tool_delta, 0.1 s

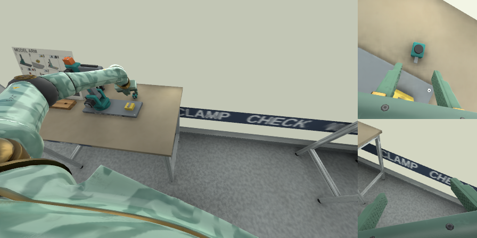R 524 228 -25, -10 50 86, 87 -38 32, 110. L -302 503 601, -6 90 44, 99 0 15, 52. Base. Head 21 52. Camera 580, 0 79 61, 100 0 0

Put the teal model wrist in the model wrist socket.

R500500500500500500500 L502501502499500500500 B500500500
